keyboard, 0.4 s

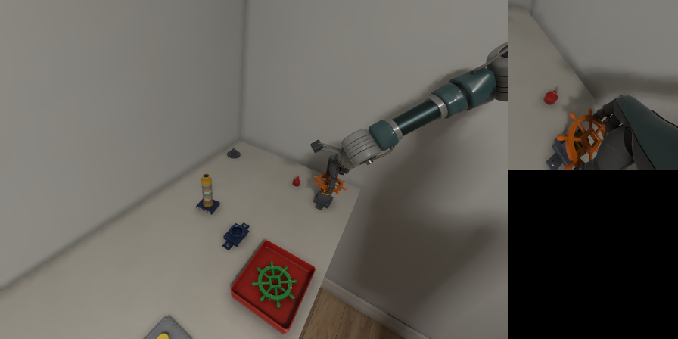R 286 471 591, -1 100 0, 19 0 98, 55, tips 15 -1 125, 15 94 127, 6 45 63, -11 42 56, -22 42 51. Base. Camera 567, 4 60 80, 100 -7 0

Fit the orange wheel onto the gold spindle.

> f7 w1 x15
